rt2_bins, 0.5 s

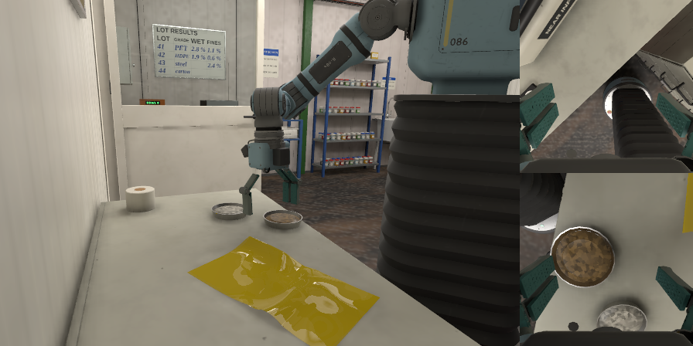R 292 -386 41, 4 7 -100, 90 -43 1, 120. L 552 212 199, 0 0 -100, 0 -100 0, 120. Camera 931 -146 275, -90 -38 -22, -39 92 2

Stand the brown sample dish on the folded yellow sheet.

0 111 136 117 128 128 128 0 128 128 128 128 128 128 0
